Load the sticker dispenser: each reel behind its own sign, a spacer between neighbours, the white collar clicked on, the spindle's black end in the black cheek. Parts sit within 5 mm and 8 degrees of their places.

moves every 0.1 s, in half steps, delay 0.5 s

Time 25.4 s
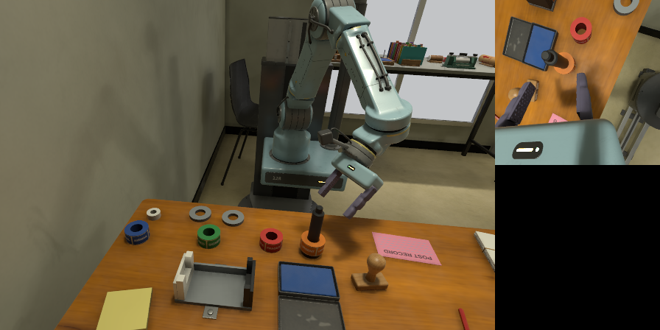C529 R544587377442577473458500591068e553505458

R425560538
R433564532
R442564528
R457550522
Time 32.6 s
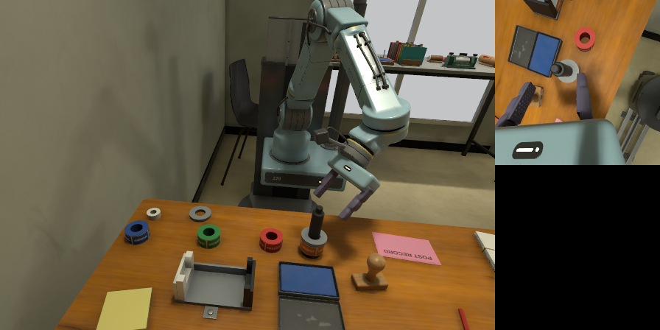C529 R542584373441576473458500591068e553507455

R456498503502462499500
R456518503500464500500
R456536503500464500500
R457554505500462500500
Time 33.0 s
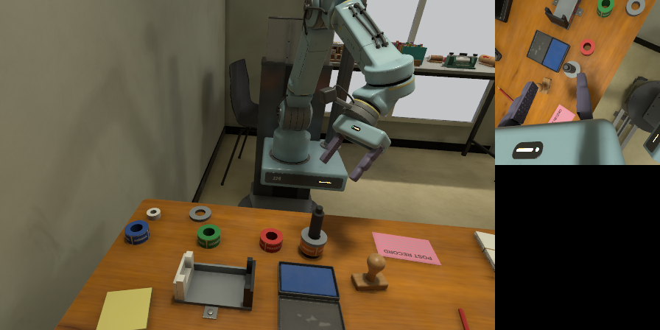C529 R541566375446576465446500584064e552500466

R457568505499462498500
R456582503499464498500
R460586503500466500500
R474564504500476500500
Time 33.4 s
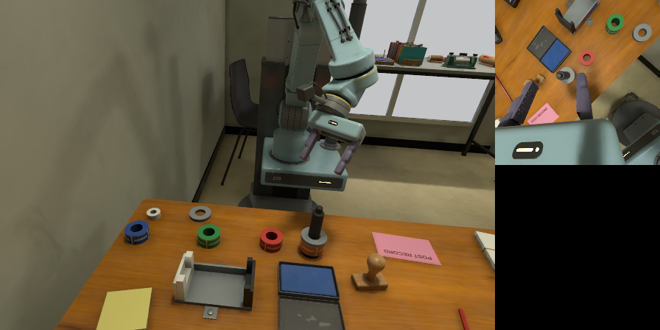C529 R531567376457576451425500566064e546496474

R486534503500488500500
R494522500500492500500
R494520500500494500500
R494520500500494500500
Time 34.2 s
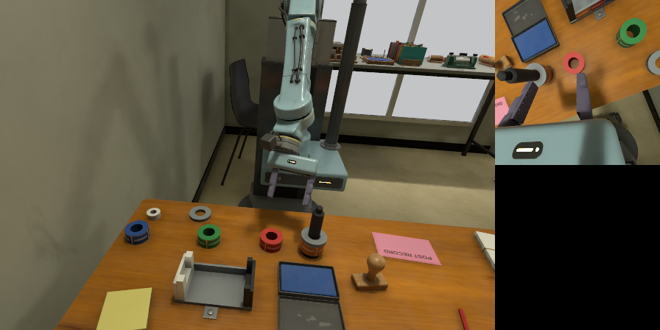C529 R518591377479576439405500533064e537499470

R491530499498490501500e433516495
R488530498498490501500e436520496
R493516499e463512500
Re489502500
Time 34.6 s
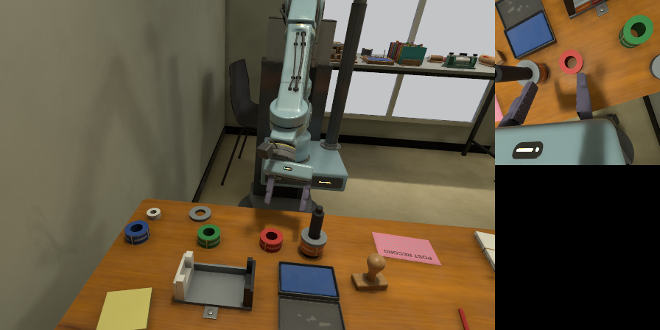C529 R517596377482577439404500528064e538500467

hold
hold
R496512491
R494526481
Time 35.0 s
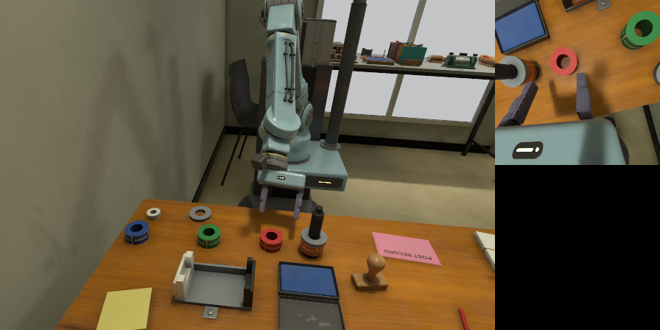C529 R514602377485577437403500522064e525504466

R490540470
R490544465
R491540467
R495526476499498498477
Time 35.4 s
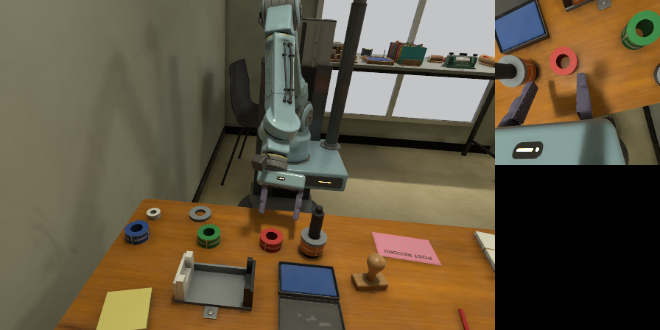C529 R515602377485576437402500522064e523504466

R501514487
R503504497500500500500
R504498500
R502500499
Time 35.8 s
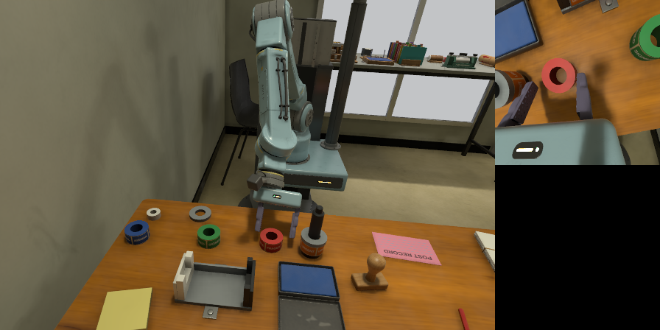C529 R512611370485577437403500522064e517511458

hold
R500500500
R500500500500500500490
R500500500
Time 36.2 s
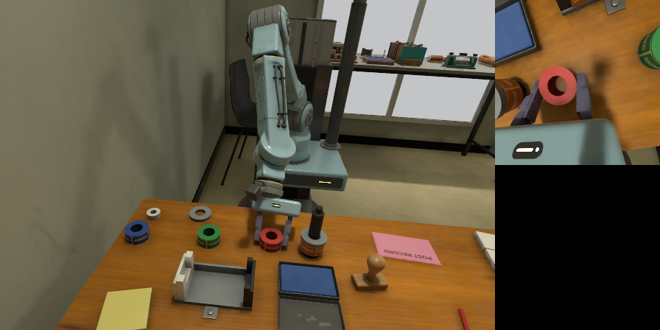C529 R512614368486577437402500522049e515514455

hold
hold
R500484500
R500468500500502500500
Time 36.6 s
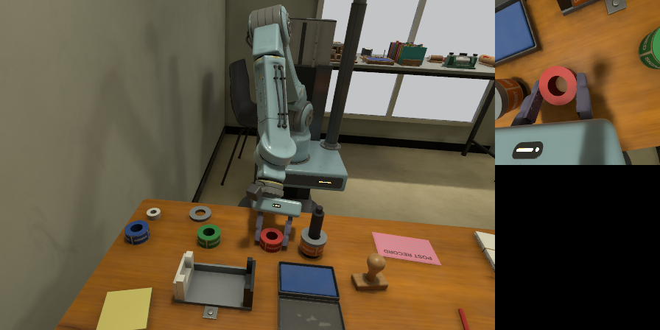C529 R513614368486577437402500522049e515514455

R501460502500508500500
R503460501500512500500
R503460501500514500500
R503464501500518500500
R503470501500518500500e554486504
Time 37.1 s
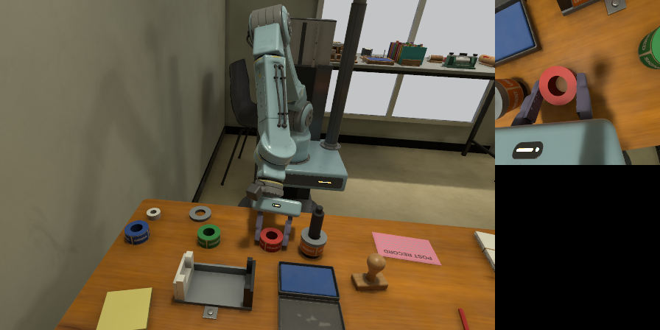C529 R513613368486577437402500522049e516513455

R503476501500518500500e523492508
R503474501500522500500e507492512
R505468502500528500500
R506466504500532500500
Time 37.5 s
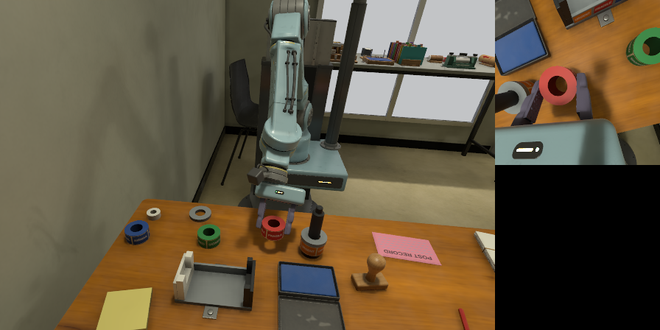C529 R513604368482577438404500529049e530507457

R508466503500534500500
R508464503500534500500
R509464505501534502500
R507466506501534502500
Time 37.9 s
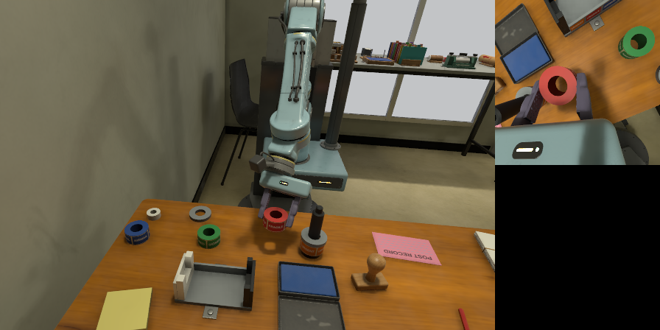C529 R514598368472576442410500543049e537505459

R508466503500536500500
R508466503500534500500
R506468504500532500500
R506472504500528500500
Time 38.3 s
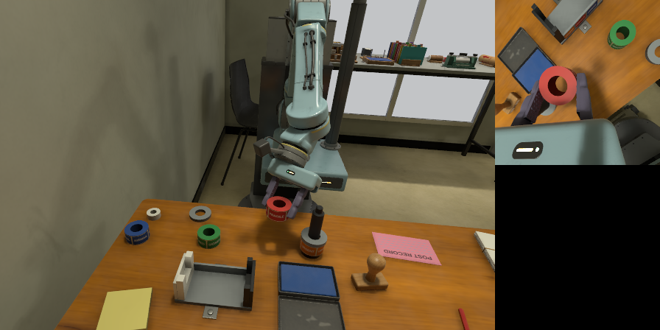C529 R515590369459577450423501564049e540503461

R505480502500520500500
R505488502500514500500
R503494501
hold
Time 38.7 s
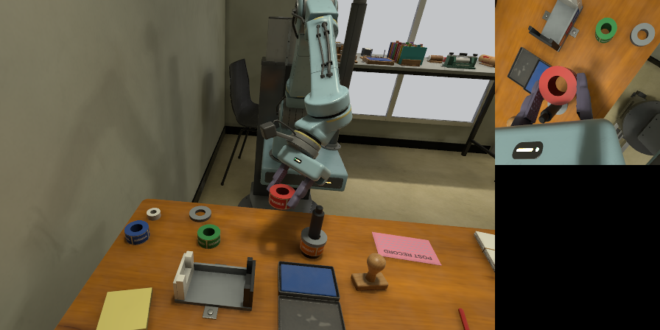C529 R517582370447577463443500582049e545503460

hold
hold
R514502498
R531502496
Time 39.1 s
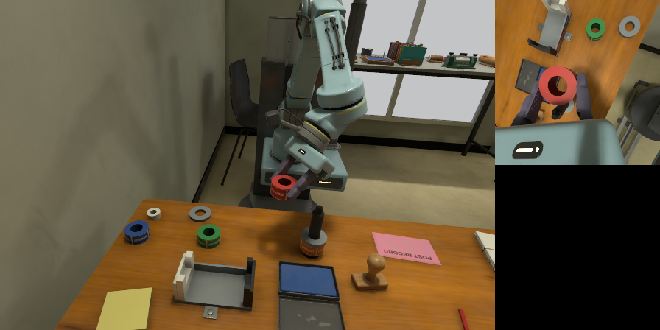C529 R518578371442577473457500590049e547504459

R552504494
R564506493
R567512494
R554516495
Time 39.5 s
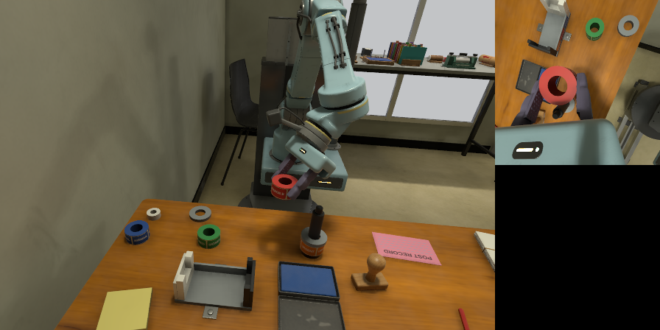C529 R518577371442577473458500591049e547504459

R533524497
R514530498
R504534498
R500534500
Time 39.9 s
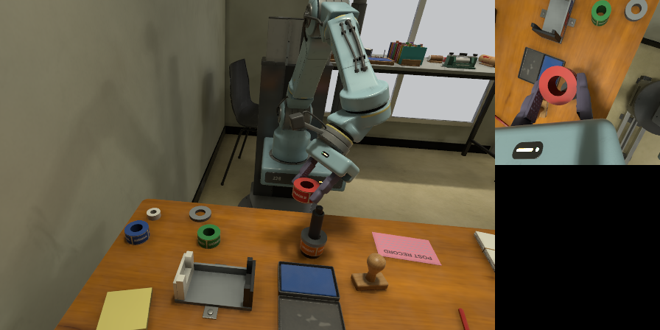C529 R530578370442577473458500591049e551505457

R500540500
R500546500
R500554500
R500554500
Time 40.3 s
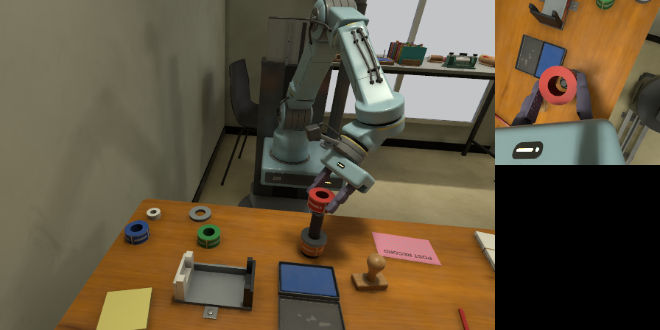C529 R537584369442577473458500591049e555507455

R502544499
R502528499500500500515
R501512502
hold
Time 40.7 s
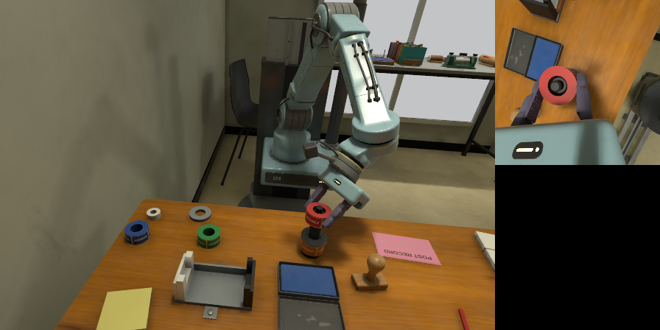C529 R536594369442577473458500591049e556510451

R500500500
hold
hold
hold
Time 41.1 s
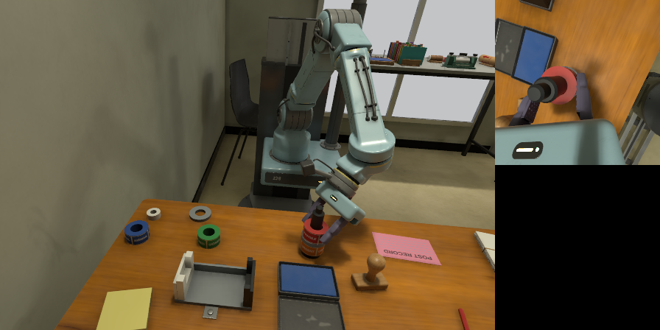C529 R537602369442577473458500591056e557513447

R507484506
R514466514
R519440520
R514424523500500500504
R486422529
R450438536
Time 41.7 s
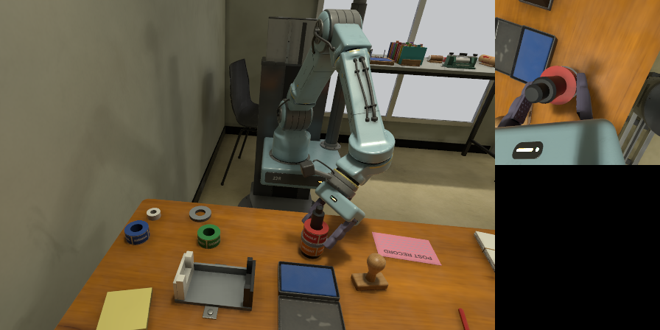C529 R537602369442577473458500591064e557513447

R422458541
R410476544
R400494546
R400512546
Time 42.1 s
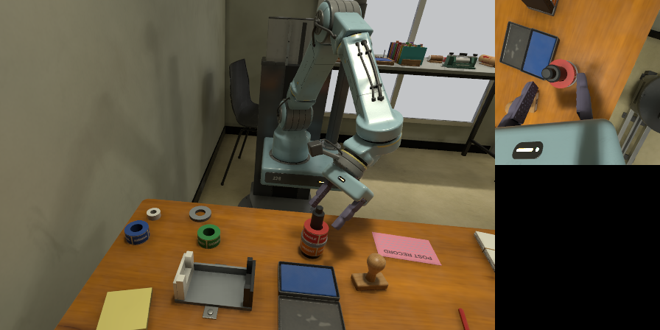C529 R540590373442577473458500591066e557507454

R405528543
R409538542
R411550541
R416558539
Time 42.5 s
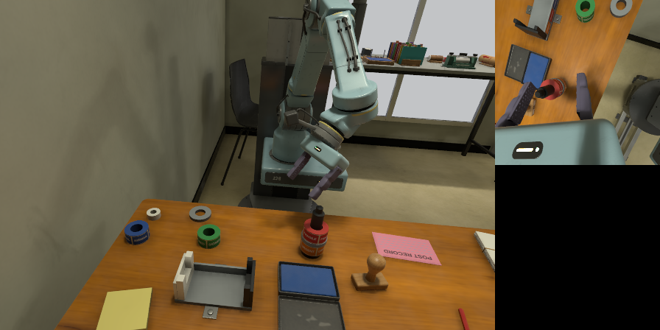C529 R525580382442577473458500591068e551500466

R422562536
R428562534
R447548524e475516476
R466534516e480512482
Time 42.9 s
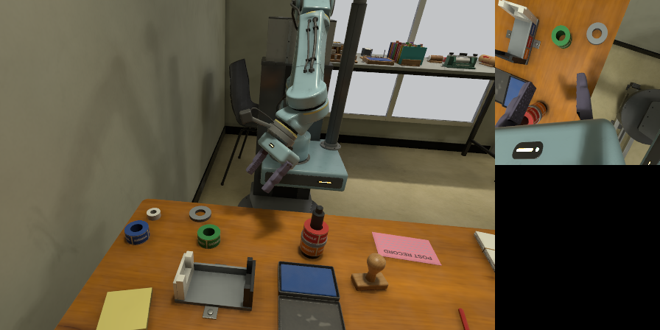C529 R503585391442577473458500591068e544498470

R485516506
R496504502
hold
hold
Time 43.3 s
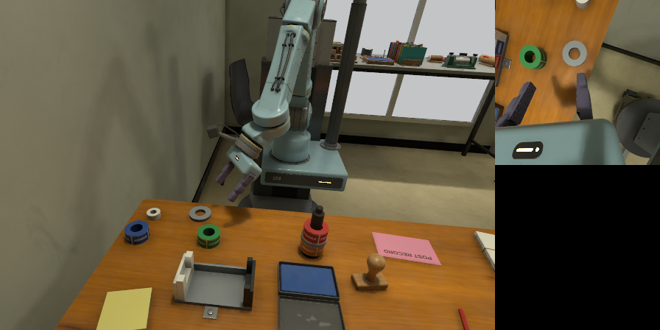C529 R486599399442577473458500591068e538501465

R490512496
R479524491
R471538486
R467542483
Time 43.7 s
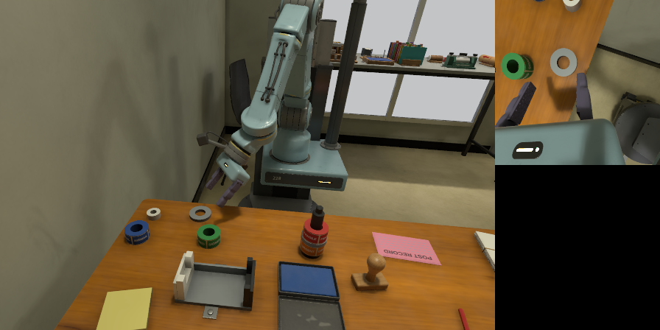C529 R481603401442577473458500591068e535503463

R471540486
R478528489501500502477
R491514493
R500504494
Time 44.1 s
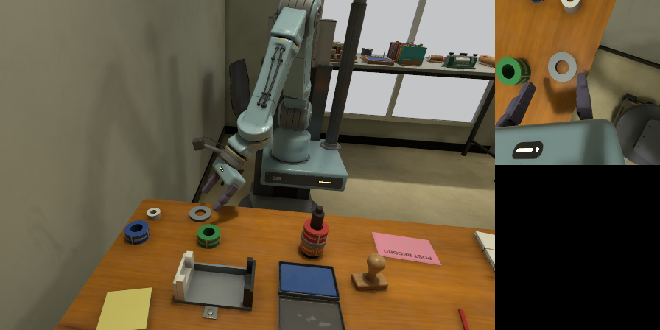C529 R478607400442577473458500591068e534504460

hold
R501500497
hold
hold
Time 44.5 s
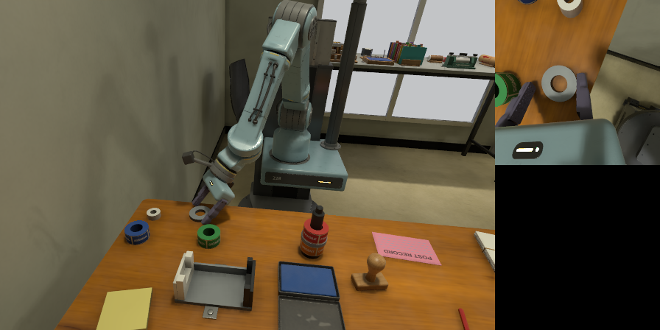C529 R472615397441577474458499591066e530511453

hold
hold
R500484500
R506464498
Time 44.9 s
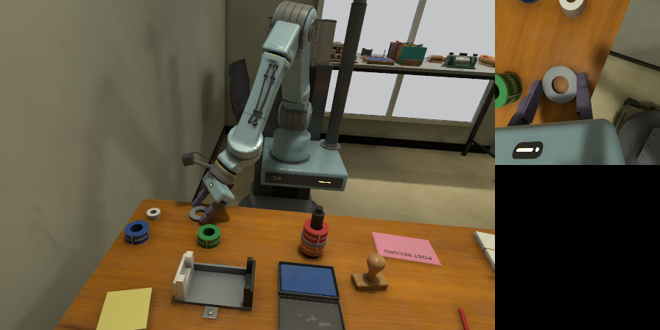C529 R472615396441577473458499591053e530511452

R527448491
R549438482
R567436474
R576442469
R583446466
R583448466
